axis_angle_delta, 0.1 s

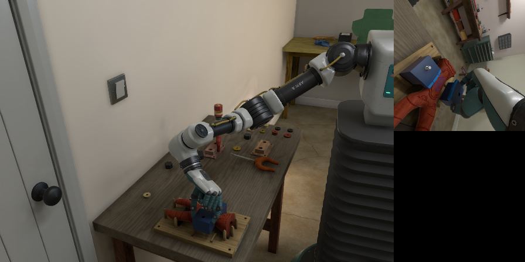R 503 -515 92, 49 -5 -87, 11 99 1, 31, tips 14 15 124, 14 77 125, 6 45 63, -10 43 56, -22 42 51. Base. Camera 1221 -245 755, -83 -33 -44, -35 94 -4

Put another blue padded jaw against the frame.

position: 0.0 0.0 -0.5; rotation: -0.62 -0.78 0.08 0.1; gripper: 1.6; thumb: 0.5 4.3 -1.5; index: 0.8 -4.5 -1.8; middle: 0.0 -0.1 0.0; ring: 0.0 0.0 0.0; little: 0.0 0.0 0.0
base: 0.0 0.0 0.0
